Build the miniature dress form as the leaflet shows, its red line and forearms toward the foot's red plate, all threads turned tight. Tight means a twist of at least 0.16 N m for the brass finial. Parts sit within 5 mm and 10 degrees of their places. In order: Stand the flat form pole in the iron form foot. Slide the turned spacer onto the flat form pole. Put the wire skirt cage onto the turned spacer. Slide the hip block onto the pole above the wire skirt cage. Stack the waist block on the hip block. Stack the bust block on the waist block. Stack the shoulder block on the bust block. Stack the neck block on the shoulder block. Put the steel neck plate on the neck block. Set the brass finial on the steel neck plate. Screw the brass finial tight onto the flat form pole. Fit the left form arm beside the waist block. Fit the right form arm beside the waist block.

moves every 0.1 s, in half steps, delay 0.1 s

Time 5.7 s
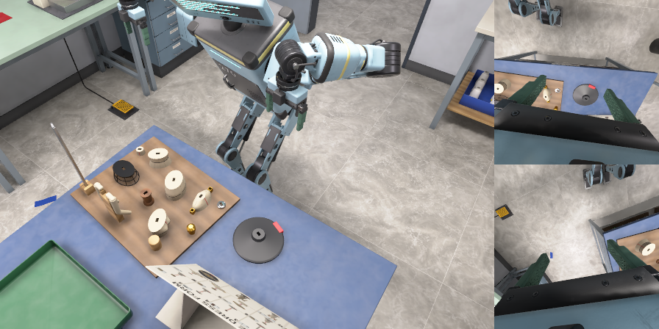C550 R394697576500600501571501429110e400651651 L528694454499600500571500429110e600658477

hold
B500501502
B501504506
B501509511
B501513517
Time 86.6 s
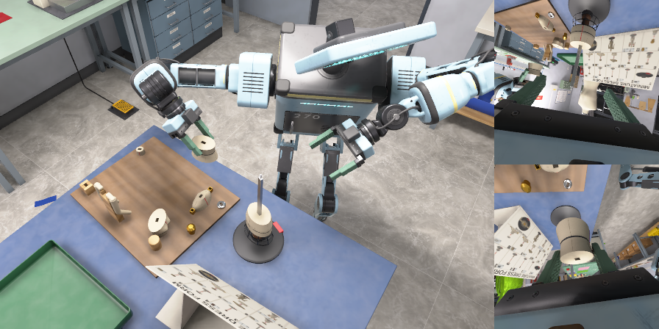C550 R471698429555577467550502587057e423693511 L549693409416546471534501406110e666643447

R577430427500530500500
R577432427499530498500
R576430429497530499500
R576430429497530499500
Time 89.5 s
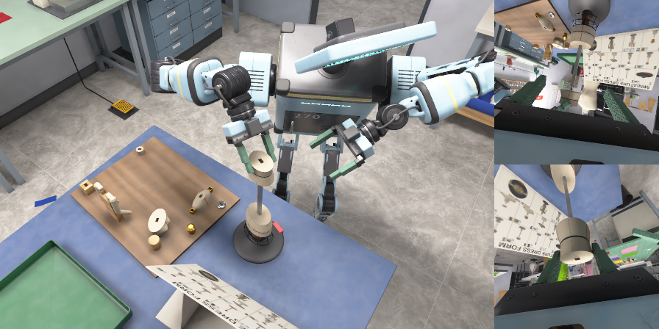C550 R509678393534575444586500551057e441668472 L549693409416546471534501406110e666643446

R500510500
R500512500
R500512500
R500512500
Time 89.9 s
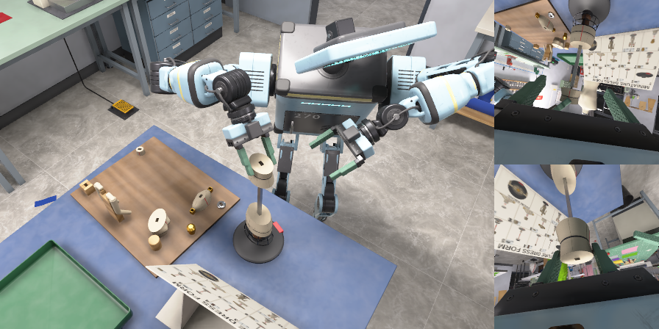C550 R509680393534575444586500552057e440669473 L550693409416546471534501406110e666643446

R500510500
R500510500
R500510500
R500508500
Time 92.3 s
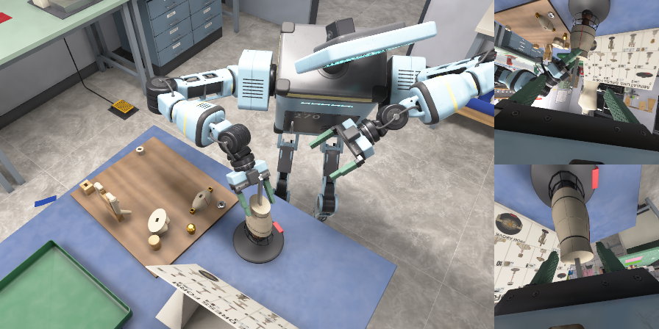C550 R509725393534575444585500552072e434687474 L550693409416546470534501406110e666643447

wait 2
R491486514
R482470530
R468454543
R456454550500500500523
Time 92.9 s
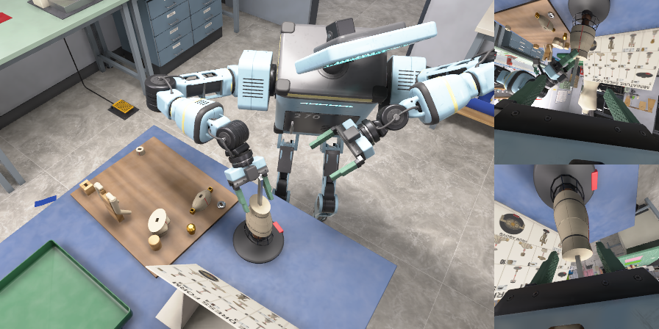C550 R507722396534575444586500552072e432686477 L550693409416546471534501406110e666643446

R430482538499498498500
R405516522497496499500
R386540510496496497500
R382548507495496496500
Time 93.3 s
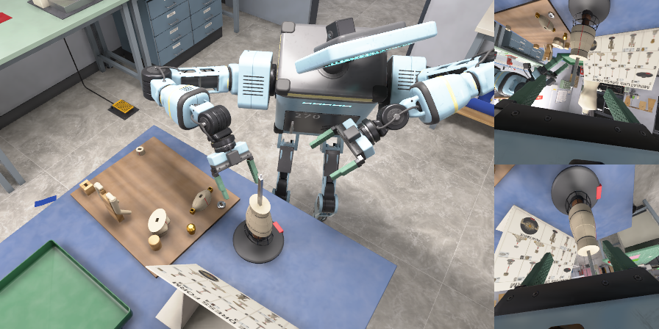C550 R493718404535574443585500553095e426689493 L550693409416546471534501406110e666643446

R380550508496496497500
R382548507496496497500
R381550505494496497500
R381550505494496497500
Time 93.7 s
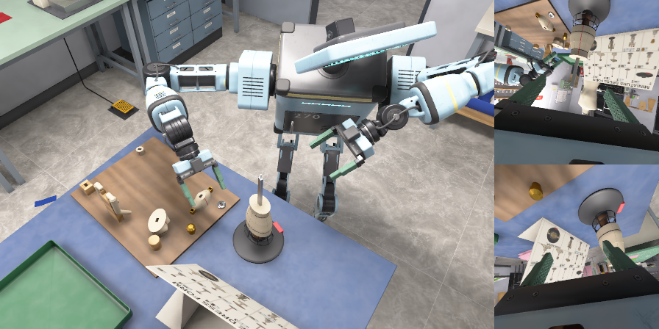C550 R470727405538572442584500555095e423697510 L550693409416546471534501406110e666643446

R381548505495496498500
R383546504495496498500
R390544505495496498500
R399540505495496498500
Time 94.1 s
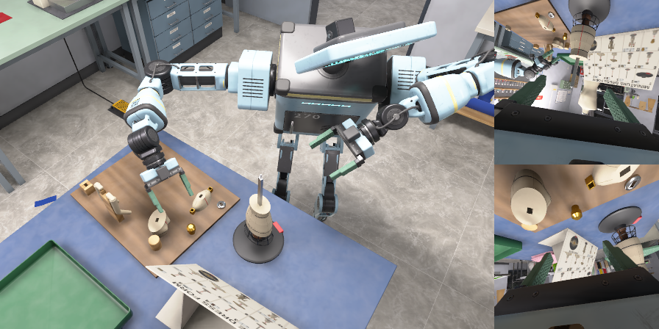C550 R441739407541568440582501557095e423700516 L550693409416546471534501406110e666643446

R423532504
R449520502497498499500
R475510499
hold
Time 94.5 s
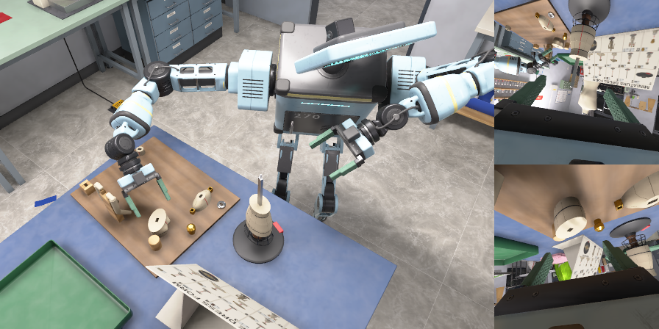C550 R424746408544566439581501559095e423700513 L549693409416546471534501406110e666643447

R500500500
hold
R502502499
R503522494
R508542489
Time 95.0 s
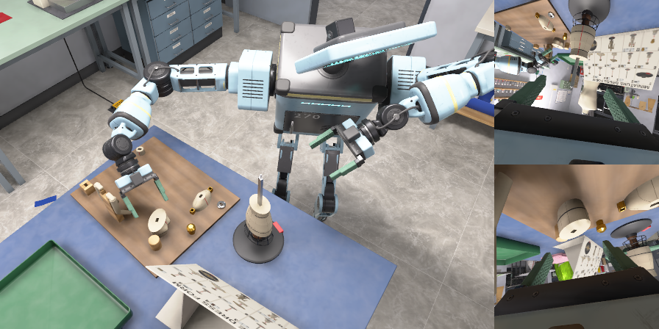C550 R423746408543566439581501559095e423700513 L550693409416546471534501406110e666643446

R511554486
R512556485
R511552486
R508542489
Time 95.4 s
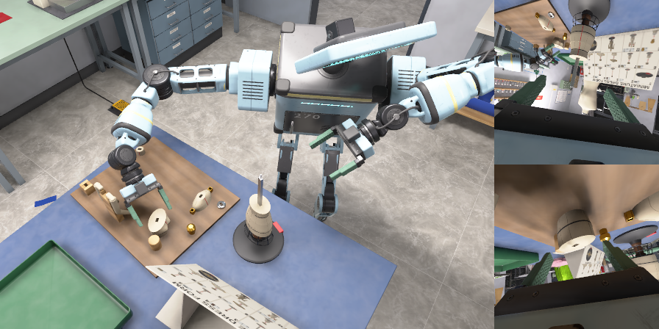C550 R425757405544566439581501559095e423701509 L550693409416546471534501406110e666643446

R504524495
hold
R500500500
R500500500500502500460
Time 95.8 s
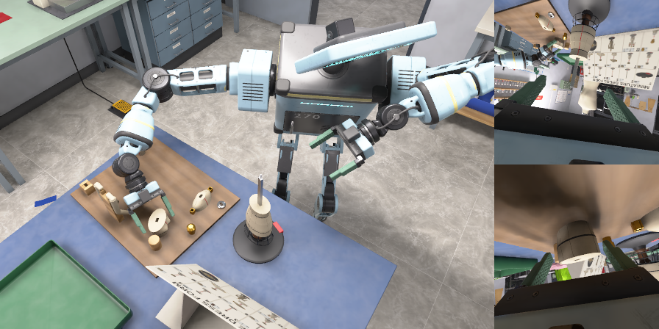C550 R426763403543566439581501559095e423701506 L550693409416546471534501406110e666643447

R500500500500500500460
R500500500500500500460
R499500498500500500460
R500500500500500500490
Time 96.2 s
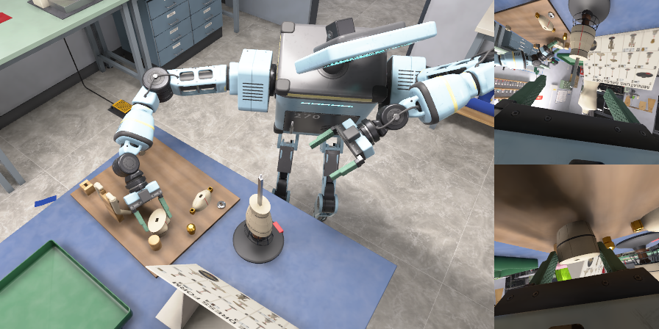C550 R426763403543567439581501559074e423701506 L550693409416546471534501406110e666643447

R500500500500500500490
R500500500500500500490
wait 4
R500478500
R502452499
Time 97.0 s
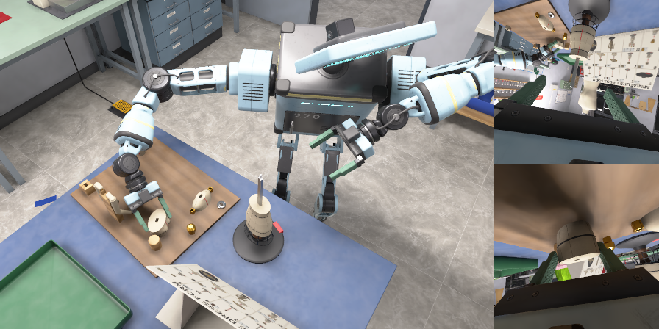C550 R426762403543567439581501559074e423701506 L550693409416546471534501406110e666643446

R509420500500498500500
R521400498500494500500
R546392494500488500500
R571394490500484500500
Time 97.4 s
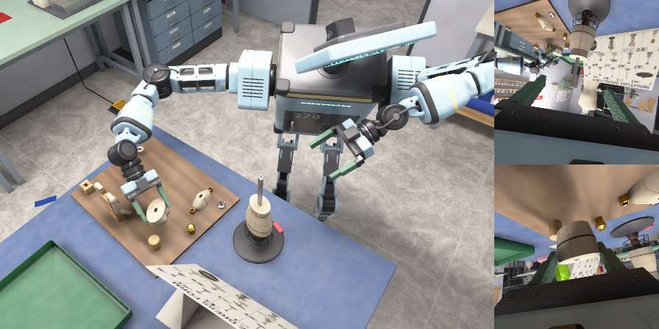C550 R429744403545566440579502561074e423699509 L549693409416546471534501406110e666643446

R587402489500480500500
R594406490502478499500
R596406489502476499500
R596406489500476500500
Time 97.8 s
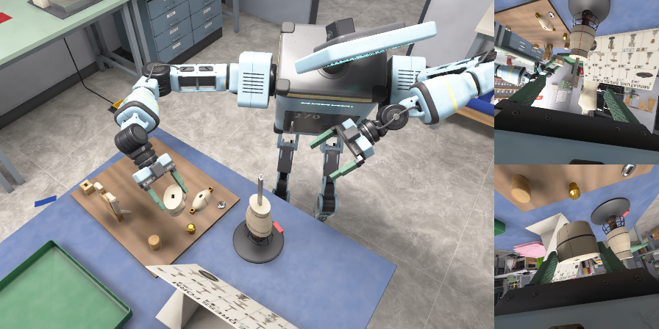C550 R448723400553567448569501572074e423695506 L549693409416546471534501406110e666643446

R594408490500478500500
R594406490499478498500
R594408490499478498500
R594406490499478498500
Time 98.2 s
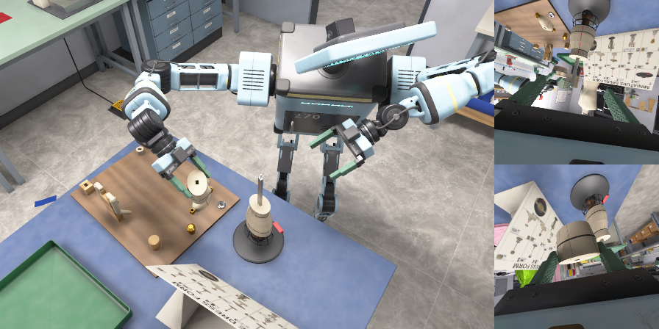C550 R469703398561566457556501583074e426686497 L549693409416546471534501406110e666643446

R594406490500476500500
R594408490500476500500
R593408488499478498500e542450438
R593408488499478498500
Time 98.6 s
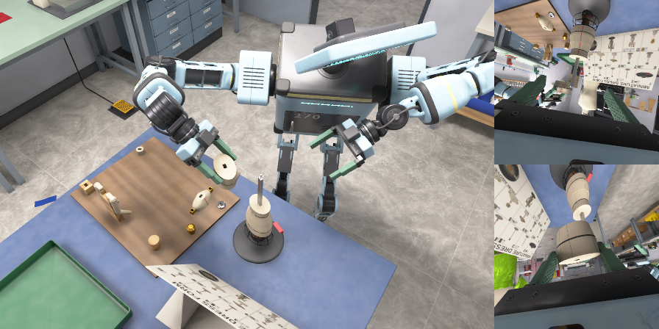C550 R489683396568567468541501591074e433674484 L550693409416546470534501406110e666643446

R589414490500480500500
R581426492499482498500
R558474495499486498500
R532522497499492498500
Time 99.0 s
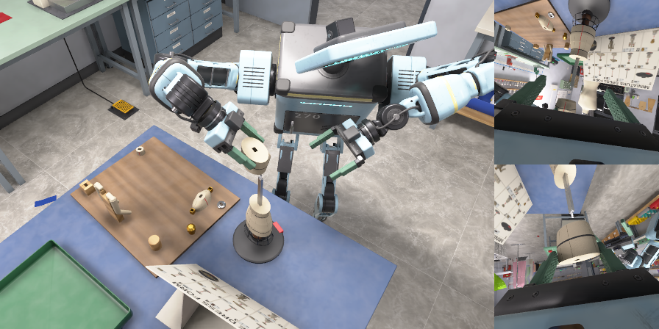C550 R507666394572566478528501596074e444663472 L550693409416546470534501406110e666643446

R511540499
R500532500
R498516501
R500506500
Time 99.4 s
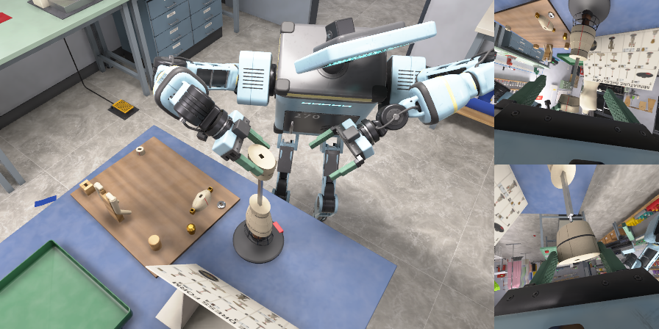C550 R509673393573566480526501597074e444665470 L549693409416546471534501406110e666643446

hold
R500500500
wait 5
R500502500
R500506500
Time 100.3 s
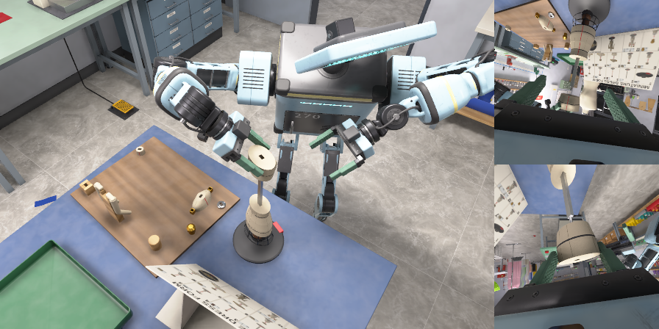C550 R510674393573566480526501597074e443665470 L550693409416546471534501406110e666643446

R498512501
R499512503
R501512502501498502500
R500510500
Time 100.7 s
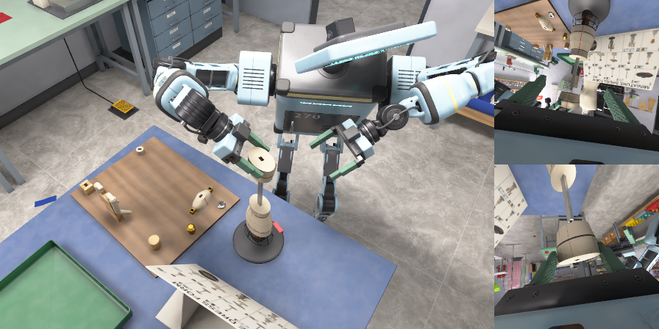C550 R510676394572566480525501597074e443666471 L549693409416546471534501406110e666643446

R500512500
R500512500
R500510500
R500510500
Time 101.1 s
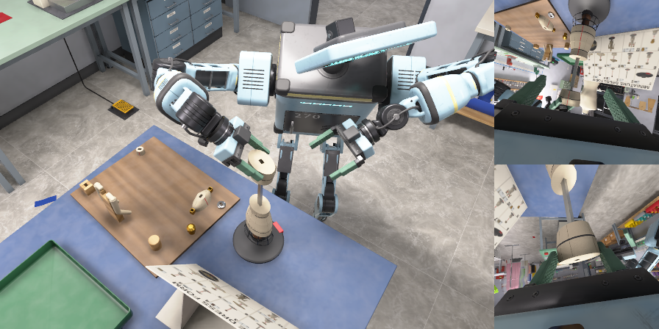C550 R510678394572566481525501597074e442667471 L550693409416546471534501406110e666643446

R500512500
R500512500
R498512501
R498512501
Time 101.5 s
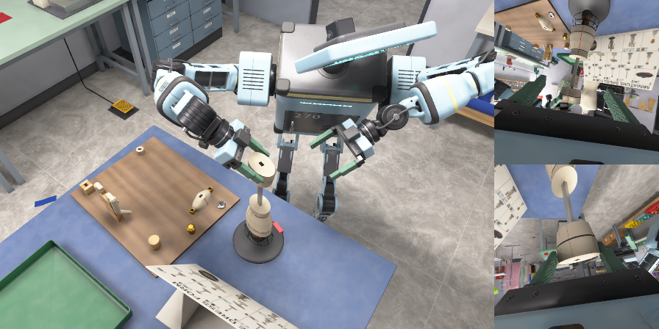C550 R510681394572567481525501597074e442668471 L550693409416546471534501406110e666643446

R500510500
R501510502
R501508502
R500504500
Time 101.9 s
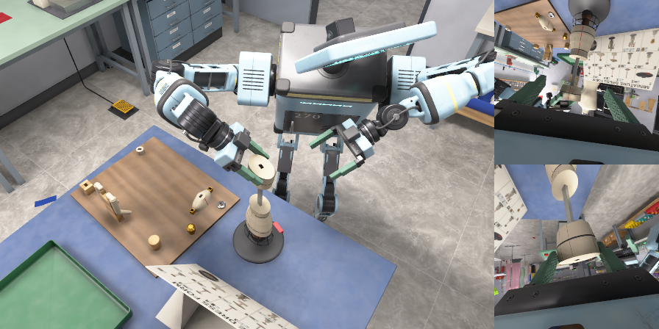C550 R510683394572567481525501597074e441669471 L550693409416546471534501406110e666643446

hold
hold
hold
R500514500
R500530500
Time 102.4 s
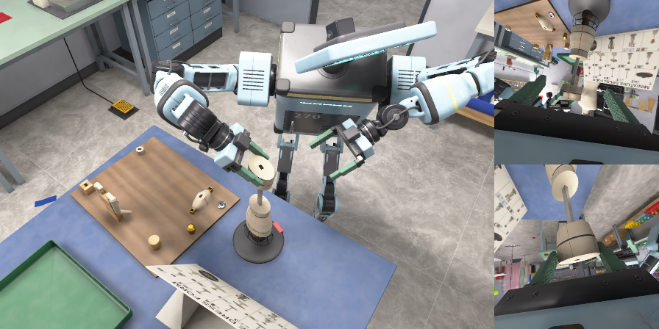C550 R510684394572567481525501597074e441669471 L550693409416546471534501406110e666643446

R500550500
R500564500
R500574500
R500576500
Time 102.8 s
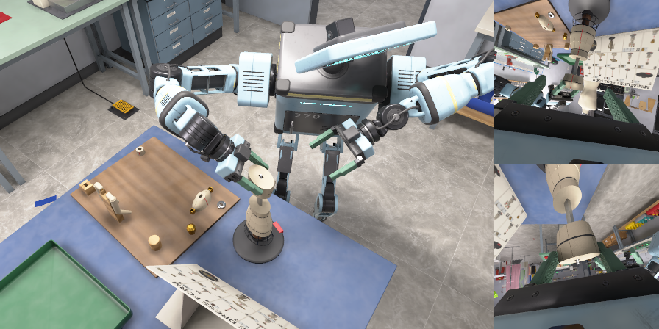C550 R510696394572567481525501597074e439673472 L550693409416546471534501406110e666643446

R500568500
R498560501
R500542500
R500526500500500500518
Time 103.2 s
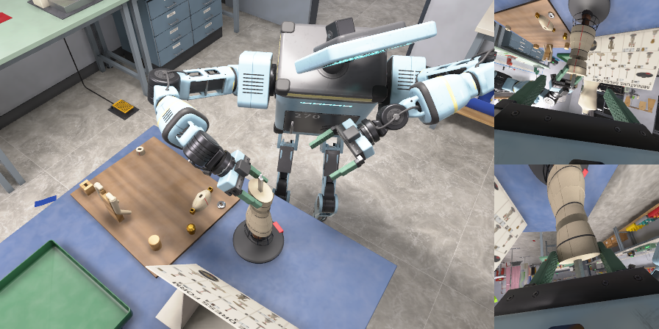C550 R510710394572567481525501597074e437678472 L550693409416546471534501406110e666643446

R500512500
hold
hold
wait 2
R484486504
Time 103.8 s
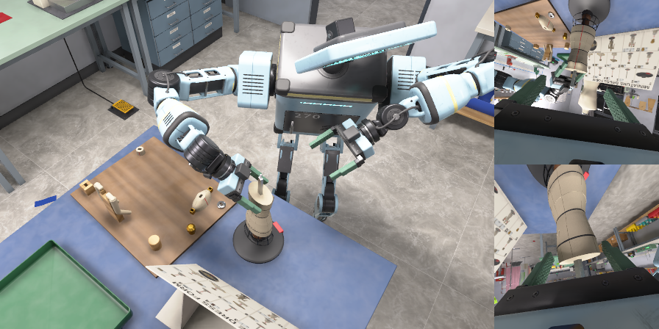C550 R510712394572567481525501597092e436679472 L550693409416546471534501406110e666643446

R466470508
R448454513500498500500
R439456520501494506480
R436496537504476525500
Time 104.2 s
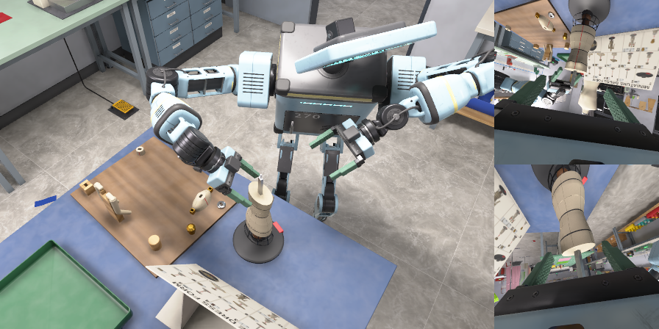C550 R502705396572567481524501597092e435679476 L550693409416546471534501406110e666643446

R441546555505458545500
R443574563502448555500e503498496
R441582564497446560500
R438584563493446560500
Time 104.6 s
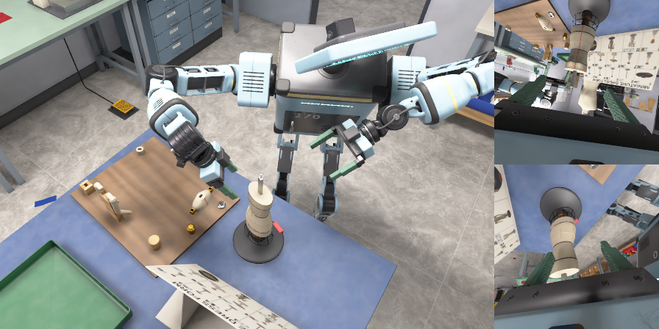C550 R489715407549587501493503600081e434677477 L550693409416546471534501406110e666643446

R438580559486446559500
R438578554480446558500
R439576552474446554500
R440576549470446551500
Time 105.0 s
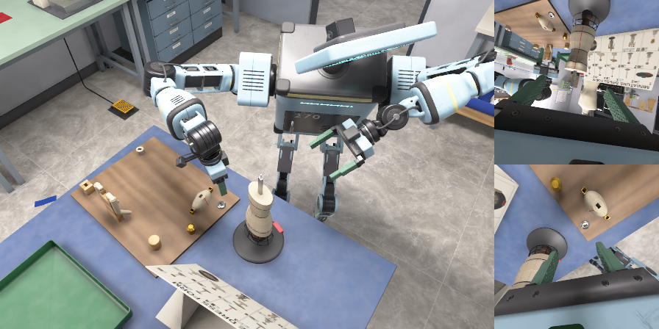C550 R476732420507600500454503589072e432678483 L550693409416546471534501406110e666643447

R442572545466446547500
R450566542462450540500
R456560536463456533500
R469544527470466525500
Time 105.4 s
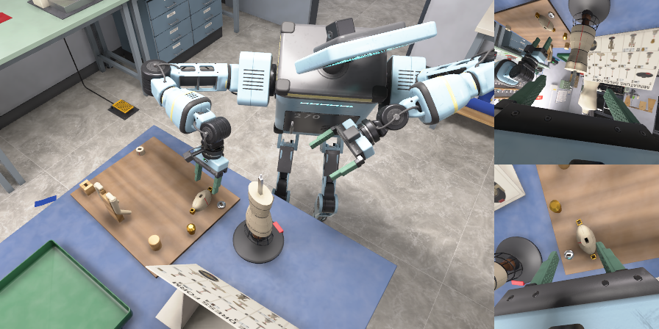C550 R465747430479593471423503564072e425688499 L550693409416546471534501406110e666643447

R480528517479476515500
R489514506488488508500
hold
hold
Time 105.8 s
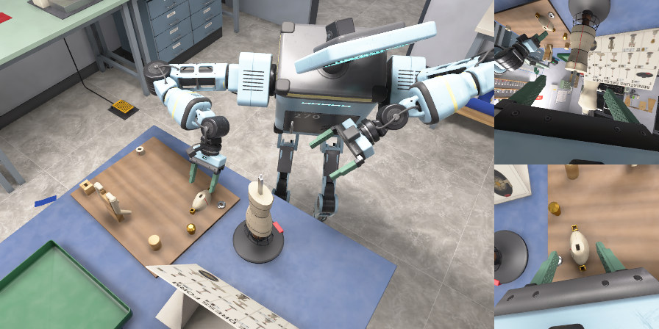C550 R461752433476586455414502551072e423700513 L550693410416546471534501406110e666643447

hold
hold
hold
R497524499
R495546494
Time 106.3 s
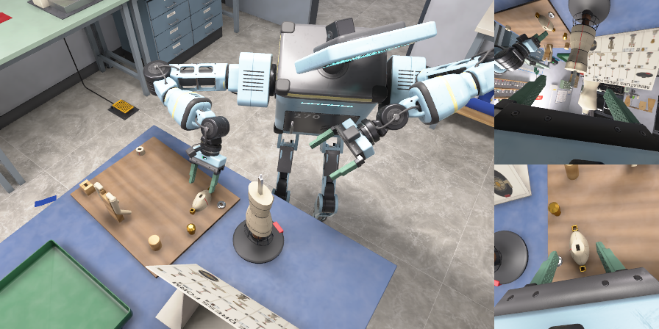C550 R461753432475586455414502552072e423699513 L550693409416546471534501406110e666643447

R491560491
R493562490
R494556492
R496544493
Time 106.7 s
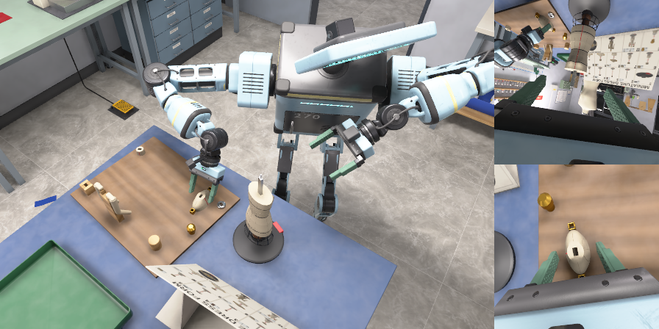C550 R460766431475586456414502552072e423700510 L550693409416546470534501406110e666643447

R497524495
hold
R500500500
R500500500500500500460
R500500500500500500460
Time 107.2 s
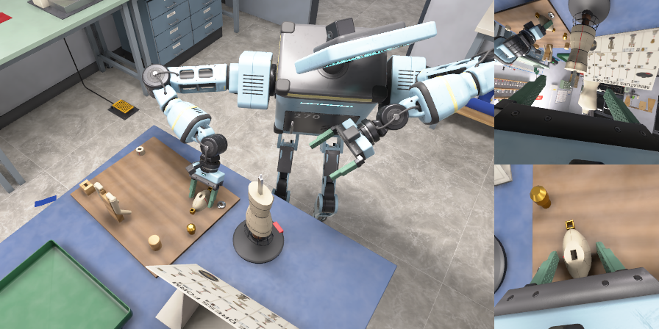C550 R459770430475586456414502552072e423699508 L550693409416546471534501406110e666643447

R500500500500500500460
R500500500500500500460
R500500500500500500490
R500500500500500500490
R500500500500500500490
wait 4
R500478500
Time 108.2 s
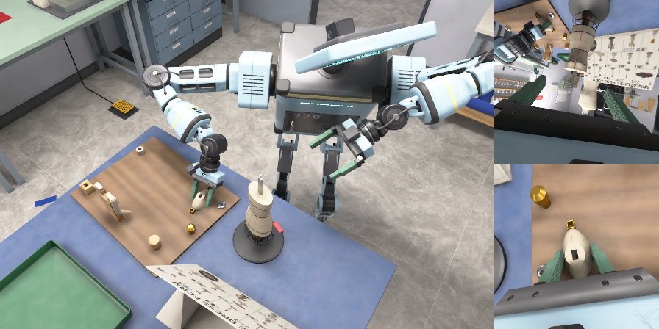C550 R459770430475586456414502552052e423699508 L550693409416546471534501406110e666643447

R500452500
R505420497500498500500
R515400490500494500500
R531390477502488499500e501470475
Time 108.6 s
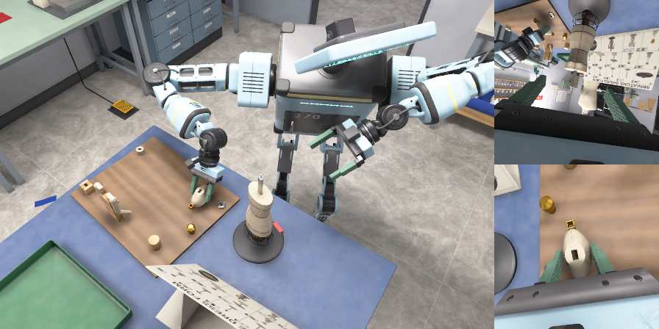C550 R459760430476586455414502551052e423699511 L549693409416546471534501406110e666643447

R547388465504480498500e507456452
R558390456504474500500
R563394452502472499500
R565394451502470499500
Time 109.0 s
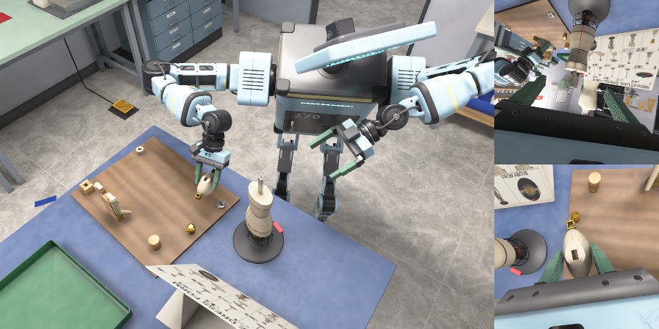C550 R468737423482587454408502539052e424690503 L549693409416546471534501406110e666643447

R563394452502466499500
R563396452502464499500e531438450
R566396453502462499500e534444449
R566396453502458499500
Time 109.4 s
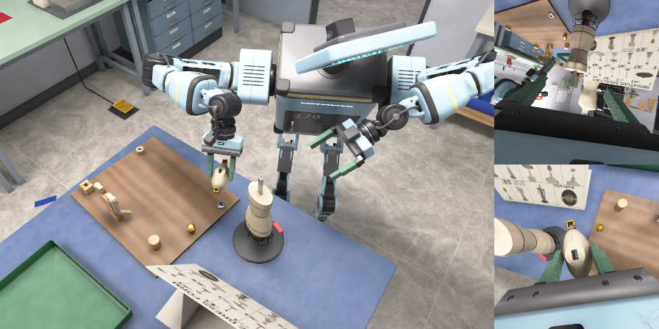C550 R482714413493588452401501516052e430675491 L550693409416546471534501406110e666643447

R566394453500454500500
R566394453497452499500
R567396454495450498500
R563400456495448498500e545470452
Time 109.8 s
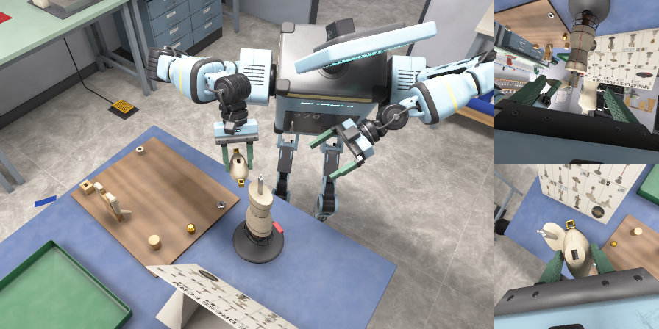C550 R496691403509588453401501483052e439663480 L550693409416546470534501406110e666643447

R558414459495450498500
R541468470495464498500
R523518484496480497500
R506538495
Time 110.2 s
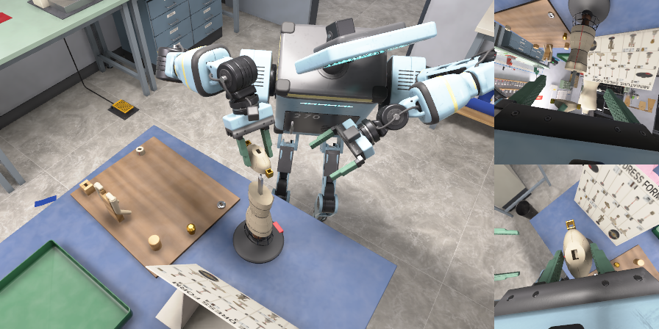C550 R508674394525586455413500451052e448658471 L550693409416546470534501406110e666643447

R499530498
R500518500
hold
hold
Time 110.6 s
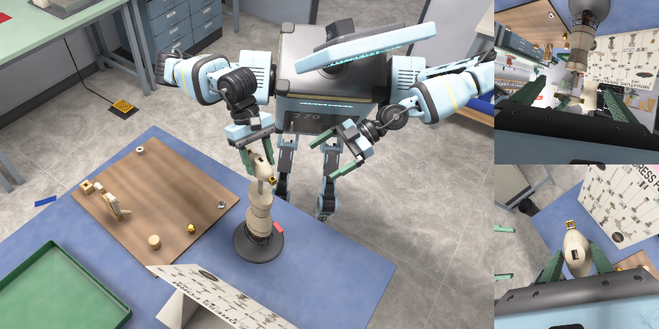C550 R508681393527585456414500448052e446661471 L549693409416546471534501406110e666643447

hold
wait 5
R500502500
R499508498
R497512499498500501500
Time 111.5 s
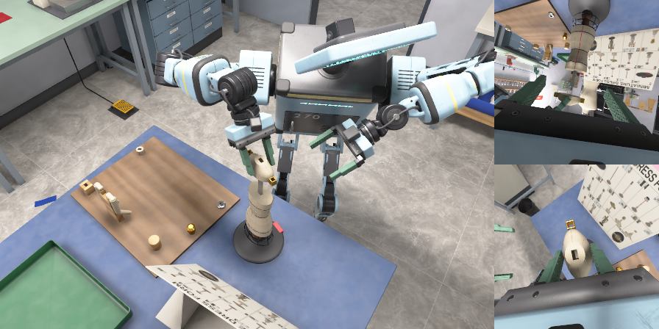C550 R508681393527586456414500449052e446661471 L550693409416546471534501406110e666643447

R497512499
R497510499
R500510500
R500510500
